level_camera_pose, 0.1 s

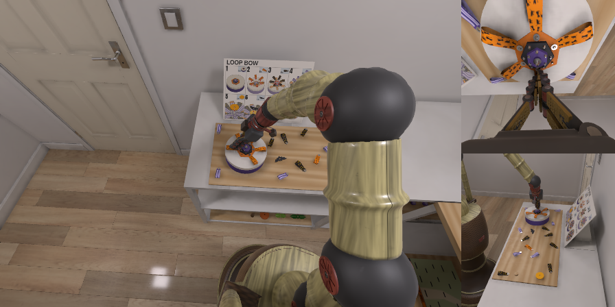R 22 751 483, -45 89 4, -5 2 -100, 0. Base. Camera 848, 0 86 51, 100 0 0
R506688371455589504495502400000 B500500500

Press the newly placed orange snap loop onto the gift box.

R505687371455589503495501400032
